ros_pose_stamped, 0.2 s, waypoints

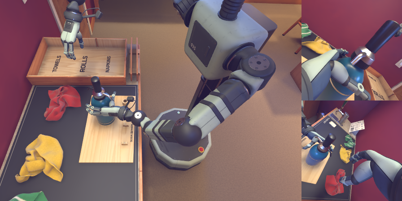R 579 -202 1165, 1 0 -100, 70 72 1, 56, tips 13 5 105, 20 73 105, 6 74 105, -8 34 55. L 550 -73 990, 13 -99 -4, -99 -13 4, 81, tips 12 27 93, 18 -106 94, 4 -110 91, -11 -111 88. Base. Camera 582 439 1701, -28 -48 -83, -91 42 6
right_pose: {position: {x: 0.5795, y: -0.2017, z: 1.1655}, orientation: {x: 0.376, y: 0.927, z: 0.003, w: 0.002}}
right_gripper: {position: 0.0557}
right_thumb: {thumb_x: 0.0126, thumb_y: 0.0051, thumb_z: 0.1046}
right_index: {index_x: 0.0195, index_y: 0.0733, index_z: 0.1055}
right_middle: {middle_x: 0.0056, middle_y: 0.0735, middle_z: 0.1051}
right_ring: {ring_x: -0.0084, ring_y: 0.0339, ring_z: 0.0551}
left_pose: {position: {x: 0.5505, y: -0.0725, z: 0.9896}, orientation: {x: 0.552, y: -0.465, z: 0.510, w: 0.469}}
left_gripper: {position: 0.0806}
left_thumb: {thumb_x: 0.0125, thumb_y: 0.0273, thumb_z: 0.0930}
left_index: {index_x: 0.0179, index_y: -0.1060, index_z: 0.0939}
left_middle: {middle_x: 0.0036, middle_y: -0.1100, middle_z: 0.0912}
left_ring: {ring_x: -0.0108, ring_y: -0.1110, ring_z: 0.0875}
base: {forward: 0.0000, left: 0.0000, turn_left: 0.000}

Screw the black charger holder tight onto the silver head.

right_pose: {position: {x: 0.5802, y: -0.2019, z: 1.1648}, orientation: {x: 0.379, y: 0.925, z: 0.002, w: 0.002}}
right_gripper: {position: 0.0552}
right_thumb: {thumb_x: 0.0122, thumb_y: 0.0062, thumb_z: 0.1047}
right_index: {index_x: 0.0195, index_y: 0.0735, index_z: 0.1054}
right_middle: {middle_x: 0.0054, middle_y: 0.0728, middle_z: 0.1053}
right_ring: {ring_x: -0.0083, ring_y: 0.0339, ring_z: 0.0549}
left_pose: {position: {x: 0.5498, y: -0.0502, z: 0.9896}, orientation: {x: 0.552, y: -0.463, z: 0.511, w: 0.469}}
left_thumb: {thumb_x: 0.0129, thumb_y: 0.0266, thumb_z: 0.0937}
left_index: {index_x: 0.0176, index_y: -0.1049, index_z: 0.0940}
left_middle: {middle_x: 0.0036, middle_y: -0.1090, middle_z: 0.0922}
left_ring: {ring_x: -0.0106, ring_y: -0.1105, ring_z: 0.0877}
base: {forward: 0.0002, left: 0.0001, turn_left: 0.001}
